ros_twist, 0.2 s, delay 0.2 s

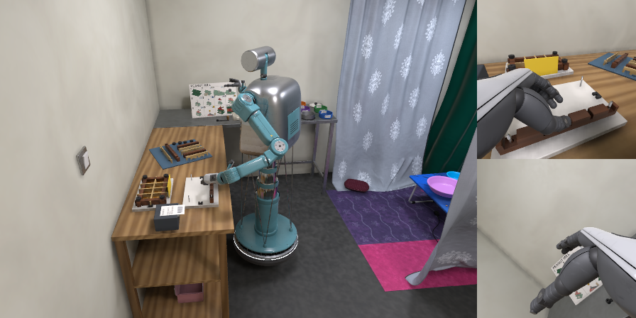R 499 -326 402, 97 23 7, 22 -97 11, 96, tips 15 -12 123, 21 106 124, 4 106 125. L 125 458 82, 42 -55 -72, -83 -56 -6, 28, tips 16 -25 124, 21 -69 125, 4 -68 125. Base. Camera -785 1673 1020, 46 -76 -47, -86 -51 -1

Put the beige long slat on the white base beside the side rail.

right_twist: {linear: {x: 0.000, y: 0.000, z: 0.000}, angular: {x: 0.00, y: 0.00, z: 0.00}}
right_gripper: {position: 0.096}
right_thumb: {thumb_x: 0.000, thumb_y: 0.000, thumb_z: 0.000}
right_index: {index_x: 0.000, index_y: 0.000, index_z: 0.000}
right_middle: {middle_x: 0.000, middle_y: 0.000, middle_z: 0.000}
left_twist: {linear: {x: 0.018, y: -0.007, z: 0.008}, angular: {x: 0.00, y: 0.00, z: 0.02}}
left_gripper: {position: 0.027}
left_thumb: {thumb_x: -0.002, thumb_y: -0.012, thumb_z: 0.000}
left_index: {index_x: 0.000, index_y: 0.013, index_z: 0.000}
left_middle: {middle_x: 0.000, middle_y: 0.010, middle_z: 0.000}
cmd_vel: {linear: {x: 0.000, y: 0.000}, angular: {z: 0.00}}
